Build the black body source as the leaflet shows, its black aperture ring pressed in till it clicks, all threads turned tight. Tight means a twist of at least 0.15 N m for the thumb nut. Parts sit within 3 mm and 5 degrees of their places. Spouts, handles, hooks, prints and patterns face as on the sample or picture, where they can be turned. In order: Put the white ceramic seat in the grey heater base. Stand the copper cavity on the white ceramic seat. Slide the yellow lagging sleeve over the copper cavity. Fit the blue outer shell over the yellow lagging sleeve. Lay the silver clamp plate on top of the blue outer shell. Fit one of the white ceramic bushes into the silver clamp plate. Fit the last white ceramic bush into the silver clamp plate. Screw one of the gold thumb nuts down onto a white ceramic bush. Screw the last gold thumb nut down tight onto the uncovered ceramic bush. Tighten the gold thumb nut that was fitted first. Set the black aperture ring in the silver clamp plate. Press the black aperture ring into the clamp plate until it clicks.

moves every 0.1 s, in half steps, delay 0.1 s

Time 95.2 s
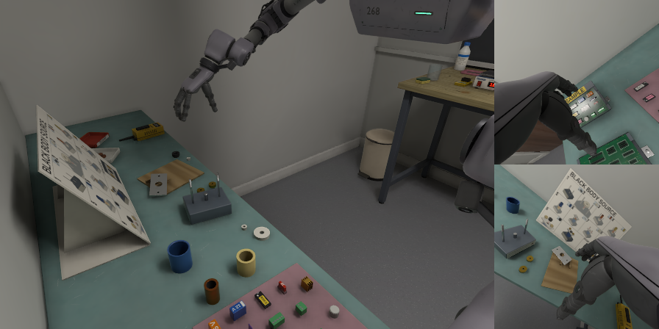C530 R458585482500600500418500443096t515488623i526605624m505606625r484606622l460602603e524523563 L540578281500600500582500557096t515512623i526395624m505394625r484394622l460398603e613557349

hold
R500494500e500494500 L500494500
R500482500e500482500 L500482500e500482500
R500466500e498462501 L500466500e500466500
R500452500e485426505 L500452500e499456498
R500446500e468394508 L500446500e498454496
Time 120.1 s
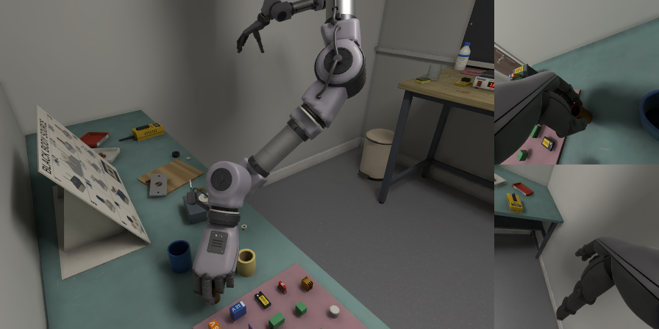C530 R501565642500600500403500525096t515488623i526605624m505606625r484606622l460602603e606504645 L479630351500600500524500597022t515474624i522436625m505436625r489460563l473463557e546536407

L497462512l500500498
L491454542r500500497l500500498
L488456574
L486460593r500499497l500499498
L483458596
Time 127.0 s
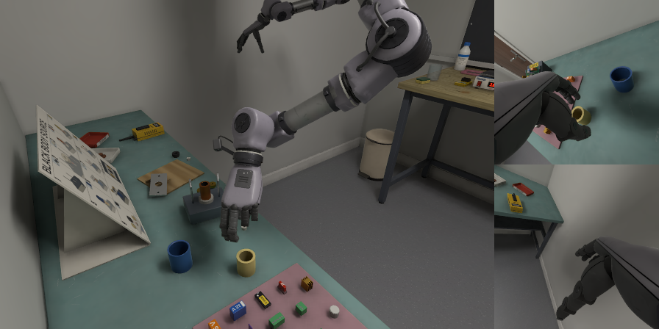C530 R501565642500600500403500525096t515488623i526605624m505606625r484606622l460602603e606504645 L492614377500600500524500597056t515489625i524417626m505417625r489460566l473462559e567522397

L522520461
L512520479
L504514494
hold
hold
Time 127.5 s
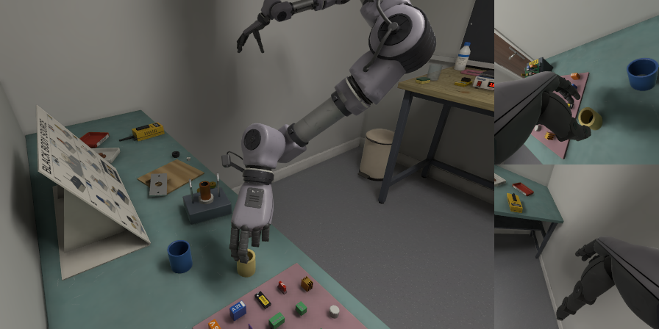C530 R501565642500600500403500525096t515488623i526605624m505606625r484606622l460602603e606504645 L496618370500600500524500597056t515489625i524417626m505417625r489460566l473462559e568521396

hold
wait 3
L500516500
L500534500
L501544502
L500540500
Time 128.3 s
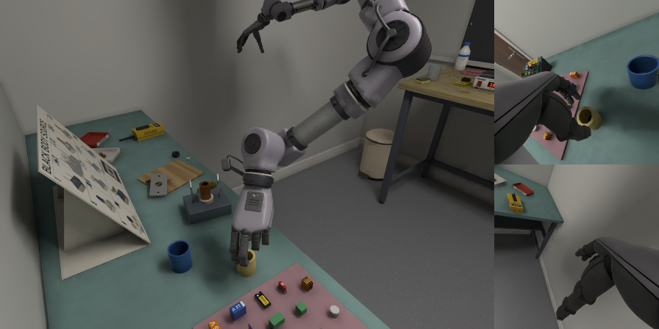C530 R501565642500600500403500525096t515488623i526605624m505606625r484606622l460602603e606504645 L496622370500600500524500597056t515489625i524417626m505417625r489460566l473462559e568525399

L500534500
L500524500
L500514500
hold
hold
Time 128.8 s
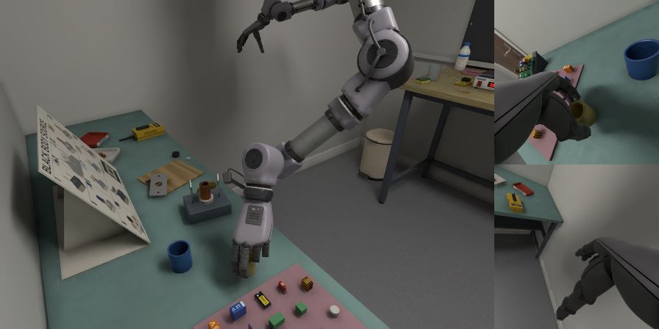C530 R501565642500600500403500525096t515488623i526605624m505606625r484606622l460602603e606504645 L496630370500600500524500597056t515489625i524417626m505417625r489460566l473462559e567532405

hold
Lt500495500i500503500m500504500
Lt500494500i500505500m500505500
Lm500505500
Lt500495500i500505500m500505500
Lt500496500i499505500m500505500
Lt500496500i499505500m500505500
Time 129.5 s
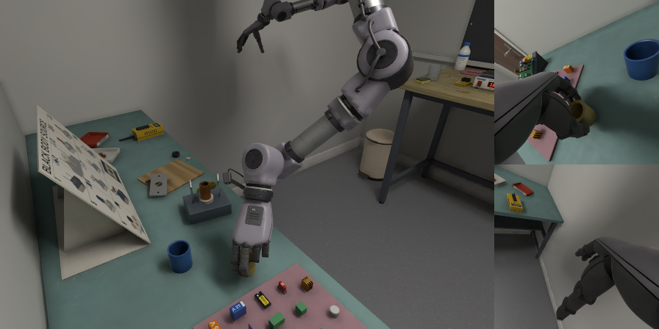C530 R501565642500600500403500525096t515488623i526605624m505606625r484606622l460602603e606504645 L496629370500600500524500597043t516482625i523424626m505424625r489460566l473462559e567532405

Lt499495500i499506500m500505500
Lt499499500i499506500m500505500
Lt500495498i500502499m500502499
Lt502487497i500504499m500504498r500500498l500500498
Lt502479495i500506498m500506497r500500497
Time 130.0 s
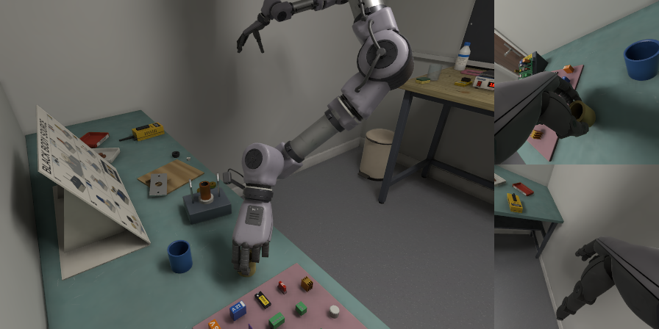C530 R501565642500600500403500525096t515488623i526605624m505606625r484606622l460602603e606504645 L496629370500600500524500597037t515481625i523428625m505428625r489460566l473462559e567532405

Lt502481496i499508498m500508497r500500497l500500497
L499490503i499509498r500500497
L496472506r500500497l500500498
L486456522r500500497l500500498
L473452550r500500497l500500498
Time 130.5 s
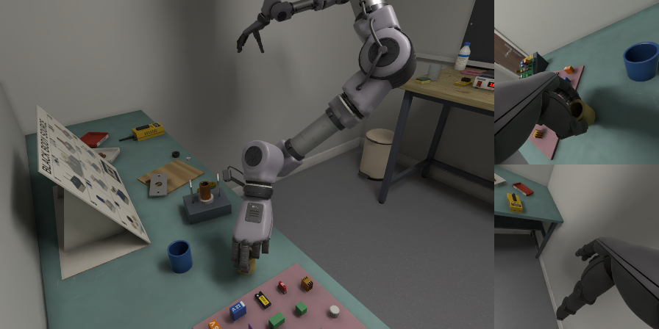C530 R501565642500600500403500525096t515488623i526605624m505606625r484606622l460602603e606504645 L496627370500600500524500597036t515479624i523428625m505428625r489460561l473462556e567530403

L460454574
L456454585r500499498l500499498
L453454584
L454456586
L452454586r500499499l500499498
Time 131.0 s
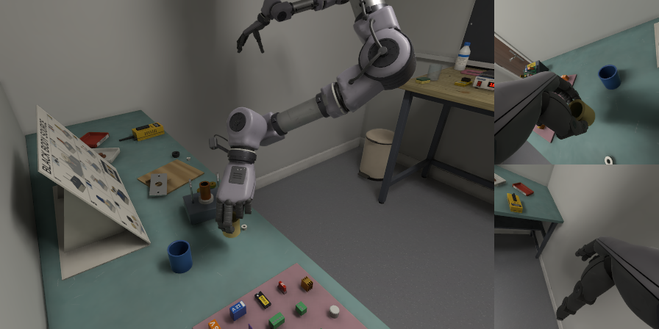C530 R501566642500600500403500525096t515488623i526605624m505606625r484606622l460602603e606504645 L485613391500600500524500597036t515479624i523428625m505428625r488459557l473461553e566535408

L453456584
L453454584
L452454586r500499499l500499499
L458458579
L462464571
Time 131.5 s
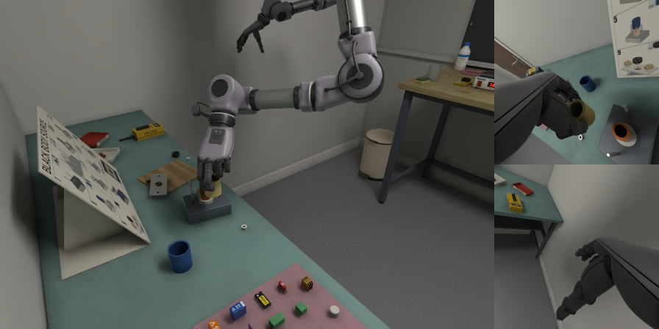C530 R501565642500600500403500525096t515488623i526605624m505606625r484606622l460602603e606504645 L472600414500600500524500597036t515479624i523428625m505428625r488458556l472460551e559548427

L471476551
L482494533
L492504515
L498504505
L498502501
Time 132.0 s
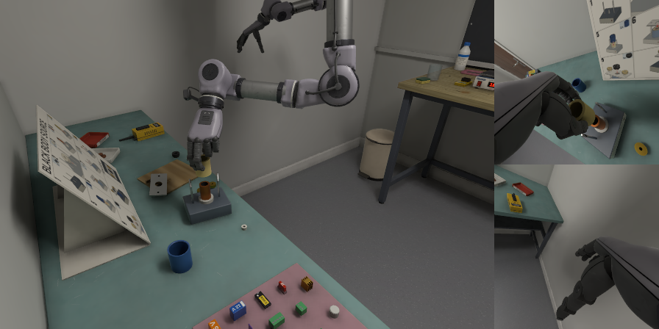C530 R501565642500600500403500525096t515488623i526605624m505606625r484606622l460602603e606504645 L467597424500600500524500597036t515479624i523428625m505428625r488457556l472460550e555553437

hold
hold
hold
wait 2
L500514500
L501528502
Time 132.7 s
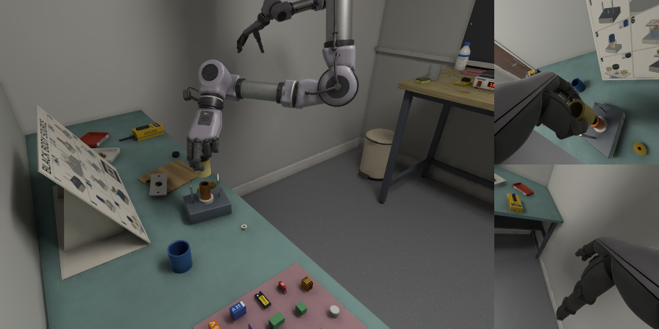C530 R501565642500600500403500525096t515488623i526605624m505606625r484606622l460602603e606504645 L467598424500600500524500597036t515479624i523428625m505428625r488457556l472460550e555553438

L499534503
L499532503
L499526503
L501518502
L500512500
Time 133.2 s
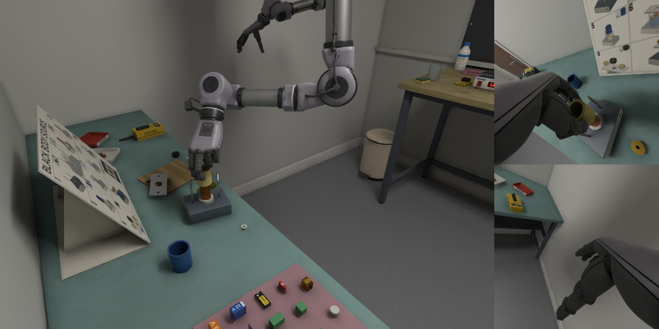C530 R501565642500600500403500525096t515488623i526605624m505606625r484606622l460602603e606504645 L467606425500600500524500597036t515479624i523428625m505428625r488457556l472460550e555554440

L499510498
hold
hold
hold
L500510500
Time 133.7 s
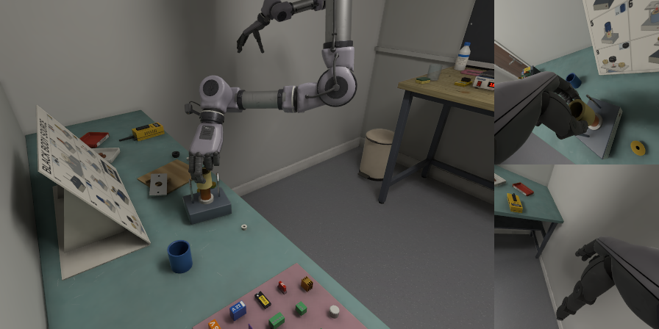C530 R501565642500600500403500525096t515488623i526605624m505606625r484606622l460602603e606504645 L467607424500600500524500597036t515479624i523428625m505428625r488457556l472460550e555554441

L500520500
L501526502
L500526500
L500526500
L500526500
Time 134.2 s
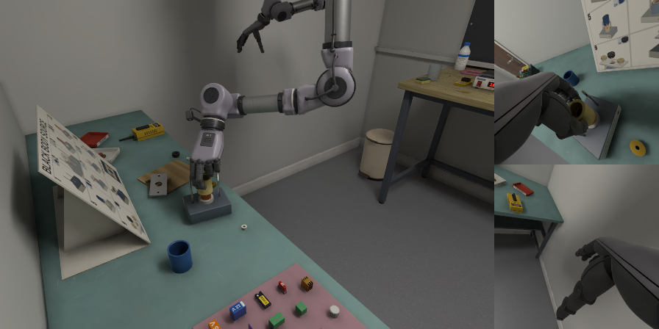C530 R501565642500600500403500525096t515488623i526605624m505606625r484606622l460602603e606504645 L467613424500600500524500597036t515479624i523428625m505428625r488457556l472460550e554554442

L501524502
L500520500
hold
hold
L500500500
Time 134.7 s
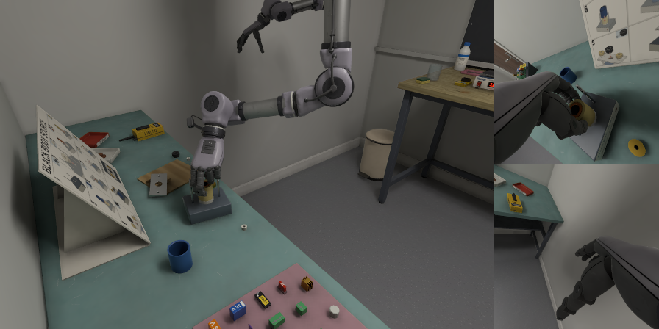C530 R501565642500600500403500525096t515488623i526605624m505606625r484606622l460602603e606504645 L467617424500600500524500597036t515479624i523428625m505428625r488457556l472460550e554554443

hold
Lt502487498i499507499m500506499
Lt501496500i500502500m500502500
Lt500501500i500499500m500499500
hold
Li500499500m500499500
Lt500501500i500499500m500499500
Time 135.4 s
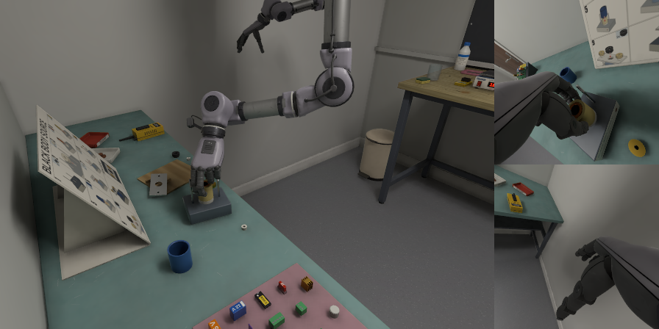C530 R501565642500600500403500525096t515488623i526605624m505606625r484606622l460602603e606504645 L467617424500600500524500597039t515481624i523426625m505426625r488457556l472460550e554554443

Lt500503500i500497500m500497500
Lt500505500i500495500m500495500r500501503l500501503
Li500496500r500502506l501502505
Lt500502500i500498500r500503507l501502506
Lr500501505l500501505
Lr500500504l500501504
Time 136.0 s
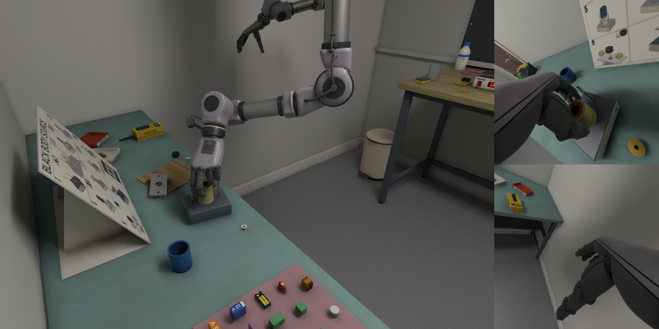C530 R501565642500600500403500525096t515488623i526605624m505606625r484606622l460602603e606504645 L467617424500600500524500597049t515485624i523421625m505421625r489460562l473462556e554554443

hold
Lr500500502
hold
L500498500t500502500i500498500m500498500
L500482500t500505500i500495500m500495500
L500462500t500507500i501493500m500493500
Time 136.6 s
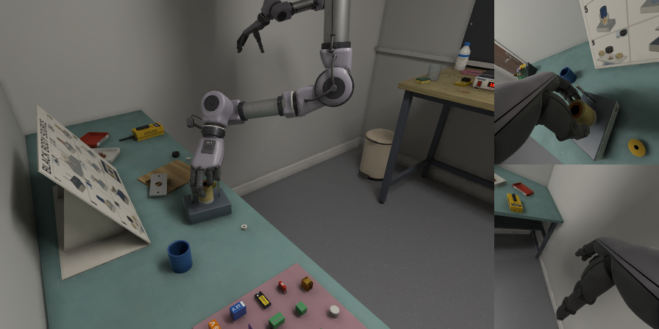C530 R501565642500600500403500525096t515488623i526605624m505606625r484606622l460602603e606504645 L467617424500600500524500597051t515486624i523420625m505420625r489460566l473463559e554554443

L499438494t500506500
L498426486
L491440458500504500500
L487468429500508500500
L484498410500512500500
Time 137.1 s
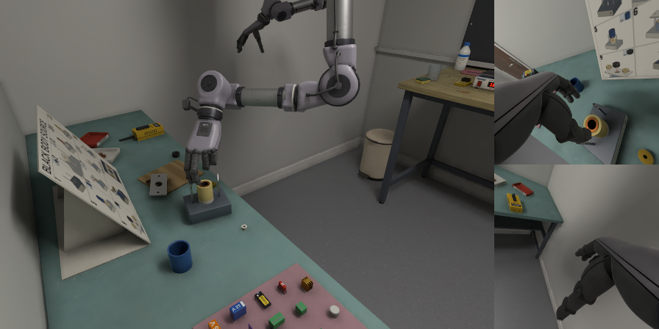C530 R501565642500600500403500525096t515488623i526605624m505606625r484606622l460602603e606504645 L466602418500600500526500597064t515493624i524414625m505414625r489460566l473463559e554552435

L483520406500512500500
L484530404500512500500
L483530402500512500500
L483530402500512500500
L483530406500510500500
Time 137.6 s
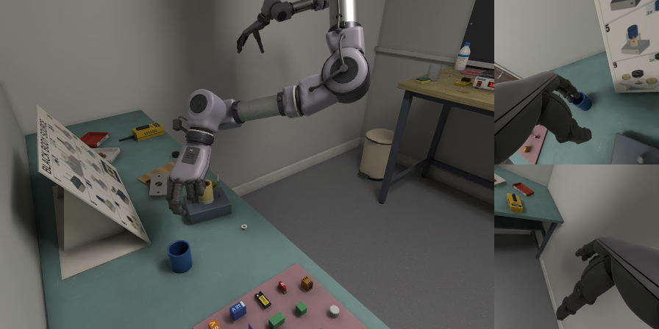C530 R501565642500600500403500525096t515488623i526605624m505606625r484606622l460602603e606504645 L461608393500600500537500593064t515493624i524414625m505414625r489460566l473463559e551541413

L485526416498510501500
L487522431498508501500
L494522454
L497520479501502502500
L499516494
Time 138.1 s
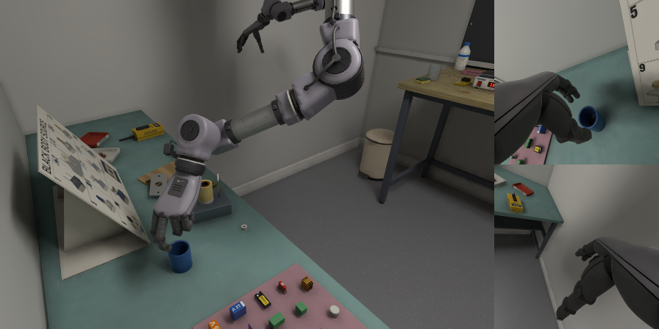C530 R501565642500600500403500525096t515488623i526605624m505606625r484606622l460602603e606504645 L458614374500600500543500590064t515493624i524414625m505414625r489460566l473463559e545536407

hold
hold
hold
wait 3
L500518500
L500534500
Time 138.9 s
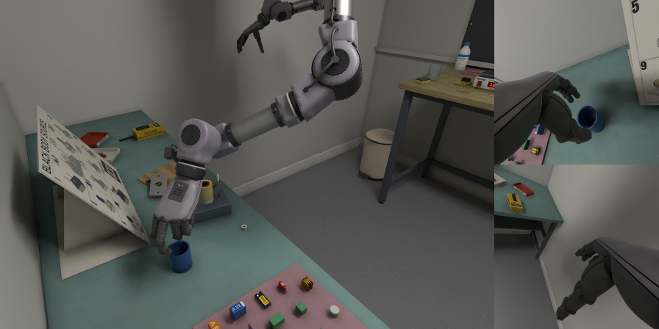C530 R501565642500600500403500525096t515488623i526605624m505606625r484606622l460602603e606504645 L458616374500600500543500590064t515493624i524414625m505414625r489460566l473463559e544537408

L499542503
L500540500
L500534500
L500526500
L500514500
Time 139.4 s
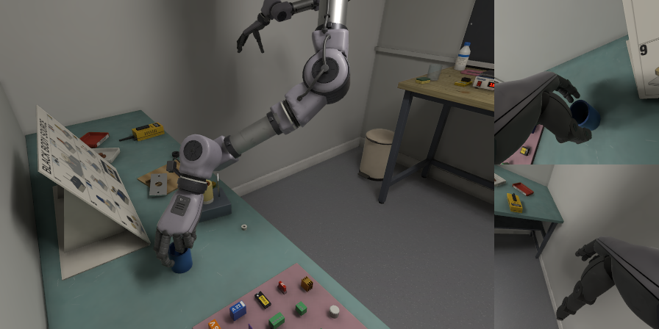C530 R501565642500600500403500525096t515488623i526605624m505606625r484606622l460602603e606504645 L458625374500600501543499590064t515493624i524414625m505414625r489460566l473463559e541542414

hold
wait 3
Lt500496500i500503500m500503500
Lt500494500i500505500m500505500
Lm500505500
Lt500495500i500505500m500505500
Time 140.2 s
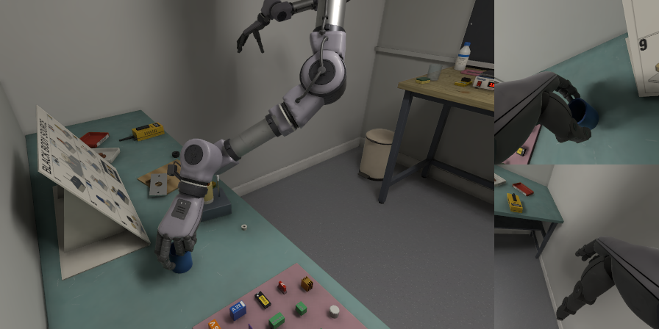C530 R501565642500600500403500525096t515488623i526605624m505606625r484606622l460602603e606504645 L458627374500600501543500590058t515490624i524417625m505416625r489460566l473463559e540542416

Lt500496500i500505500m500505500
Lt500496500i500505500m500505500
Lt500496500i500505500m500505500
Lt500501500i500505500m500502500
Lt500494499i500502499m500502499
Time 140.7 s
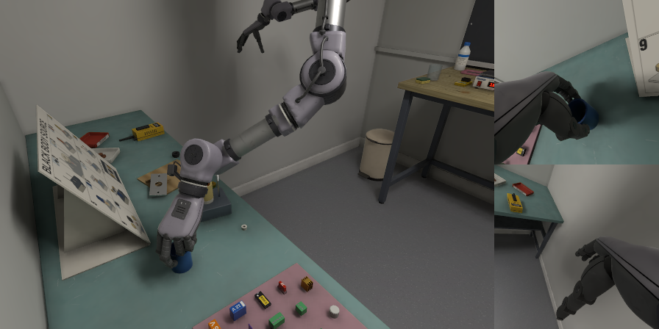C530 R501565642500600500403500525096t515488623i526605624m505606625r484606622l460602603e606504645 L458627374500600501543500590046t515486625i523424626m505424625r489460566l473463559e540542416

Lt501487498i500504499m500504498r500500497l500500498
Lt501480497i500506499m500507498
Lt501483497i499508499r500500497l500500497
L500488500t501483497i499510499m500509498r500500497
L500472500l500500498
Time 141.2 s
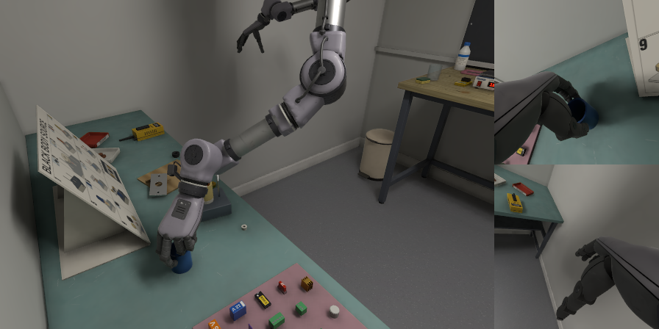C530 R501565642500600500403500525096t515488623i526605624m505606625r484606622l460602603e606504645 L458627374500600501543500590044t515483624i523424625m505424625r489460563l473463556e540542416

L501454511r500500497l500500498
L506440532
L510438555r500499497l500499498
L515442575
L515446588
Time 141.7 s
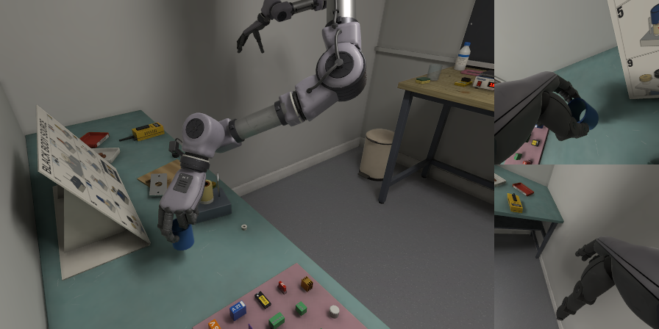C530 R501565642500600500403500525096t515488623i526605624m505606625r484606622l460602603e606504645 L460612385500600500543500590044t515483624i523424625m505424625r488459558l473462553e549538408

L516448592r500499498l500499498
L516448590
L516448590
L516450590
L515450588t502483497r500499500l500499499
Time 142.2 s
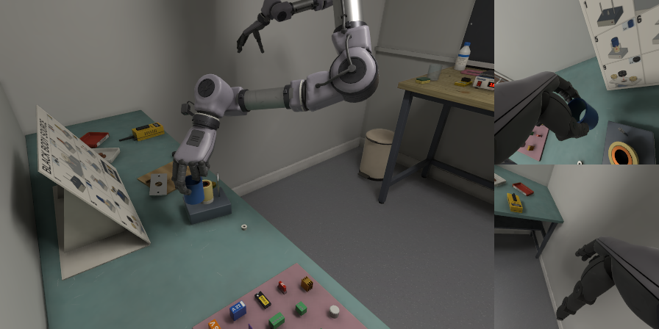C530 R501565642500600500403500525096t515488623i526605624m505606625r484606622l460602603e606504645 L464598408499600500543500590044t515483624i523424625m505424625r488458556l472461551e556542415

L512458583
L512474574
L509494551
L503514525
L500520504
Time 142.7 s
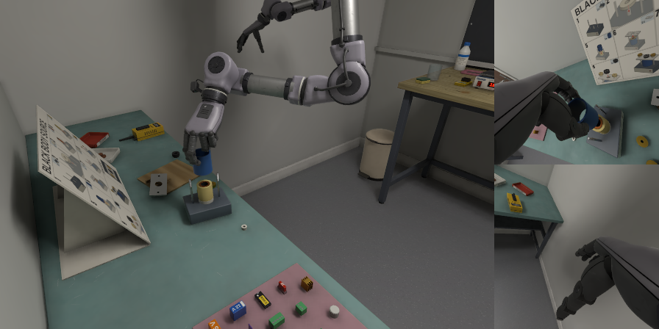C530 R501565642500600500403500525096t515488623i526605624m505606625r484606622l460602603e606504645 L467592424500600500543500590044t515483624i523424625m505424625r488457556l472460550e559550430

hold
L500504500
hold
hold
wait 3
L498512501
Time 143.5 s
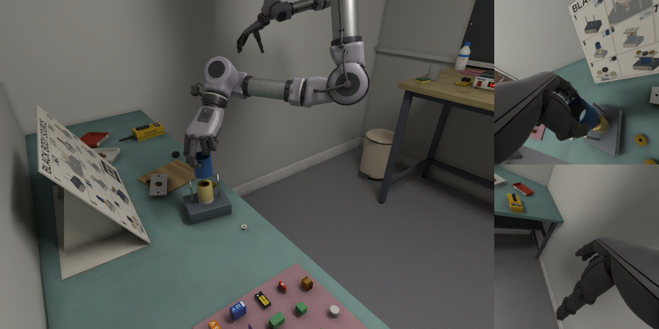C530 R501565642500600500403500525096t515488623i526605624m505606625r484606622l460602603e606504645 L467595424500600501543500590044t515483624i523424625m505424625r488457556l472460550e559550432

L499526503
L500534504
L499532503
L498524501
L500518500
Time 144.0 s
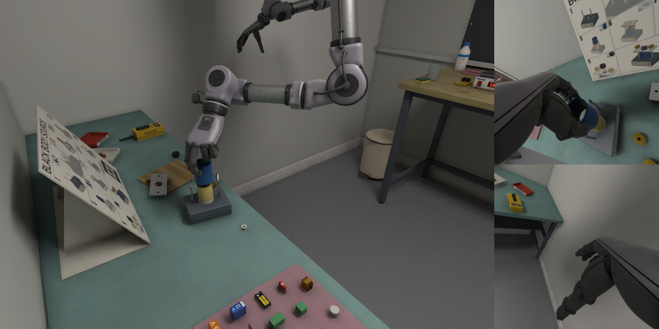C530 R501565642500600500403500525096t515488623i526605624m505606625r484606622l460602603e606504645 L467602425500600500543500590044t515483624i523424625m505424625r488457556l472460550e559552435

L500514500
L500508500
L500504500
hold
hold
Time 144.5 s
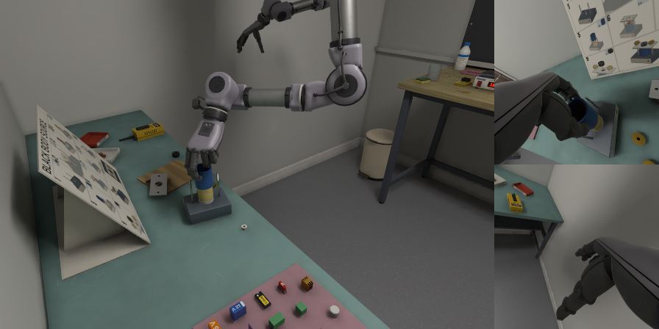C530 R501565642500600500403500525096t515488623i526605624m505606625r484606622l460602603e606504645 L467604425500600500543500590044t515483624i523424626m505424625r488457556l472460550e559552436

hold
L500512500
L500524500
L498530501
L498532501
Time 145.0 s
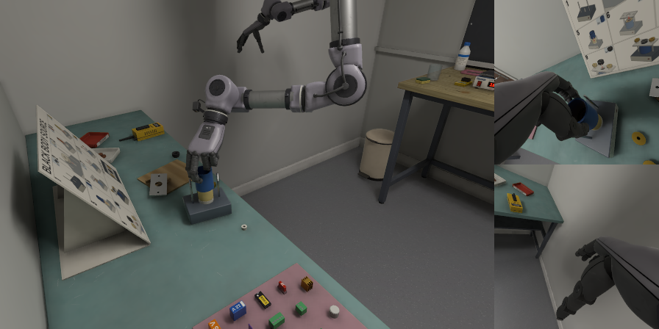C530 R501565642500600500403500525096t515488623i526605624m505606625r484606622l460602603e606504645 L467608425500600500543500590044t515483624i523424626m505424625r488457556l472460550e559552437

L500532500
L500532500
L500528500
L498522501
L499514503
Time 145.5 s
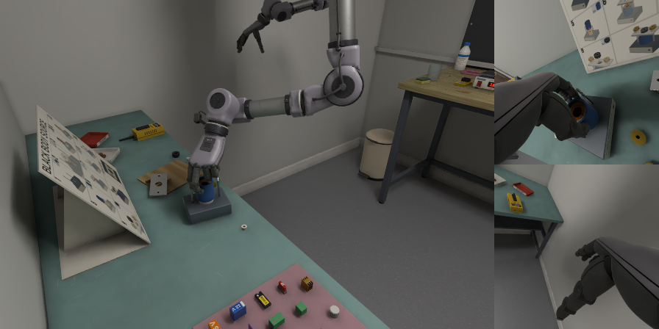C530 R501565642500600500403500525096t515488623i526605624m505606625r484606622l460602603e606504645 L467615425500600501543500590044t515483624i523424626m505424625r488457556l472460550e558553439

hold
L501500502
hold
Lt501487498i500507499m500507499
Lt500496500i500502500m500502500
Lt500501500i500499500m500500499
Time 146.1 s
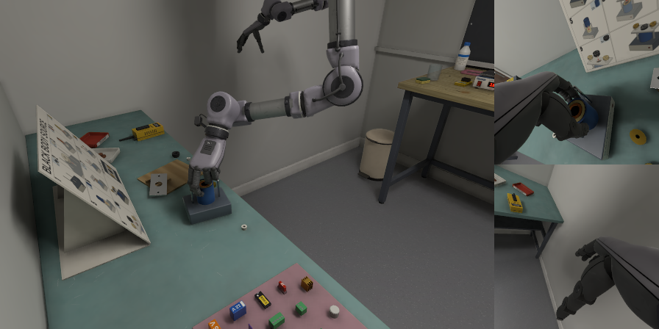C530 R501566642500600500403500525096t515488623i526605624m505606625r484606622l460602603e606504645 L467617425500600500543500590045t514483624i523424626m505423625r488457556l472460550e558553440

Lm500499500
Lt501501500i500499500
Lm500499500
Lt500503500i500497500m500498500
Lt500505500i501494500m500494500r500501503l500501503
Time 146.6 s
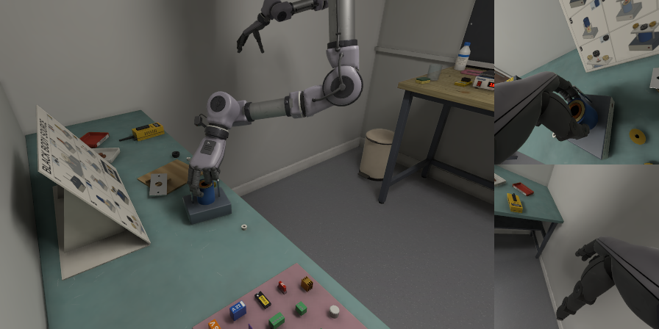C530 R501565642500600500403500525096t515488623i526605624m505606625r484606622l460602603e606504645 L467617425500600501543500590048t515485624i523422626m505421625r488457556l472460550e558553440

Li500495500m500495500r500501505l500501504
Lm500498500r500501505l500501505
Lr500501505l500501505
Lr500501504l500501504
Lr500501504l500501503
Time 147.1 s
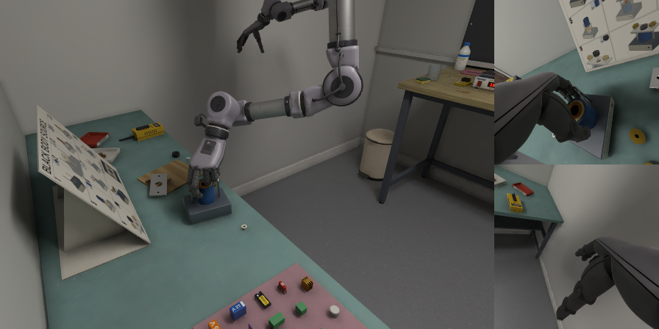C530 R501565642500600500403500525096t515488623i526605624m505606625r484606622l460602603e606504645 L467617425500600501543500590058t515490624i524417626m505417625r489459563l473462557e558553440

hold
hold
L499484498
L499466498
L500448500
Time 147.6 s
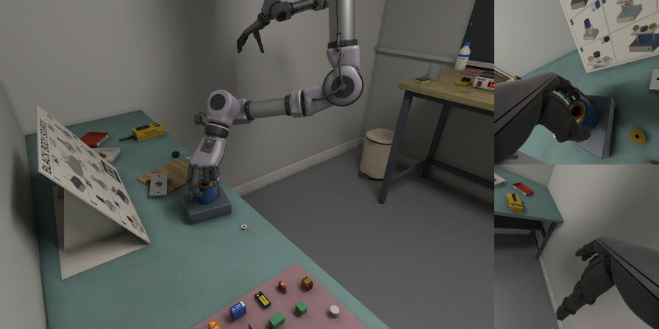C530 R501565642500600500403500525096t515488623i526605624m505606625r484606622l460602603e606504645 L467615425500600501543500590058t515490624i524417626m505417625r489460566l473462559e558553440

L498434501
L488432508
L476442515
L461464525
L455484527
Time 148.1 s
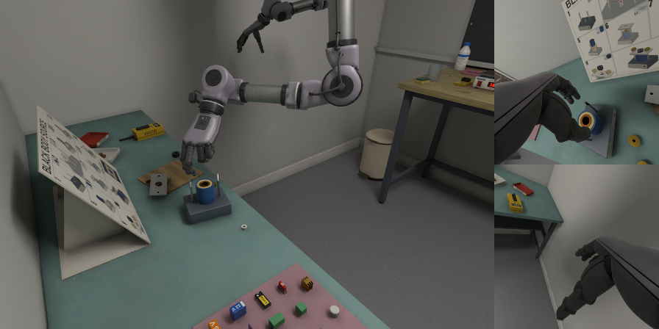C530 R501565642500600500403500525096t515488623i526605624m505606625r484606622l460602603e606504645 L462599428500600501543500590058t515490624i524417626m505417625r489460566l473462559e555553439

L461494525
L475498516
L488500508
hold
hold
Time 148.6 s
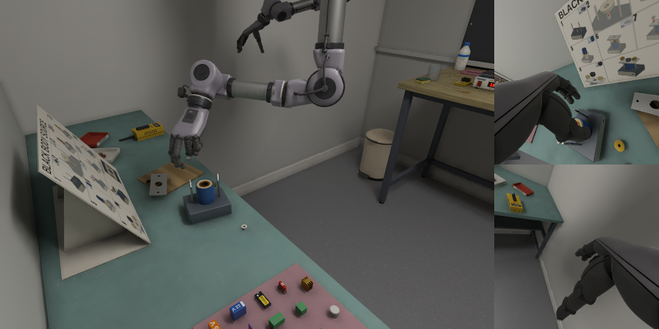C530 R501565642500600500403500525096t515488623i526605624m505606625r484606622l460602603e606504645 L456598432500600501543500590058t515490624i524417626m505417625r489460566l473462559e548555444

hold
hold
hold
hold
L501500497
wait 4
Lt500502500i500497500m500505498
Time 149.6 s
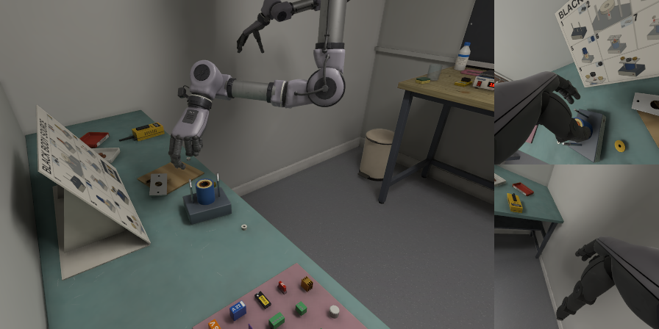C530 R501565642500600500403500525096t515488623i526605624m505606625r484606622l460602603e606504645 L456598431500600501543500590058t515490624i524417626m505417625r489460566l473462559e549555444

Lt500509501i501490501m500518489
Lt500517500i501484500m500536469
Lt500518498i501484499m500532461
Lt500513498i501489498m500517464
hold
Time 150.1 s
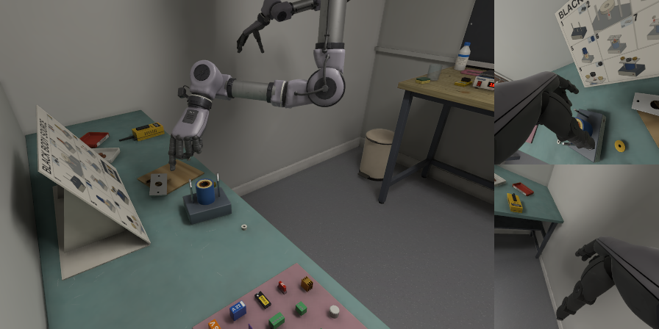C530 R501565642500600500403500525096t515488623i526605624m505606625r484606622l460602603e606504645 L456598431500600501543500590069t515510624i526396625m505456583r489460566l473462559e549555444

hold
Lt501500500m500500497
Lm500500499
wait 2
L492504506500506500500t500494501i500502500
L482512513504514503500t500490501i500506500
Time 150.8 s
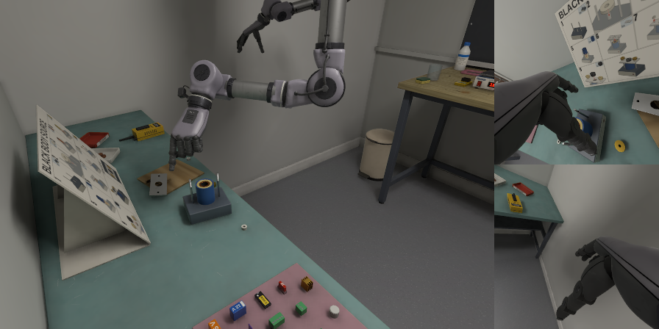C530 R501565642500600500403500525096t515488623i526605624m505606625r484606622l460602603e606504645 L456598432500600500545500589068t515510623i526398625m505456574r489460566l473462559e548555444

L469522519507522506500t499488501i499508500
L462530522507528506500t500489498i499509499
L455536527508532507500t500489493i499509497
L454536530509534509500t500495495i499508494
L454538528510534511500t500496494i500505494
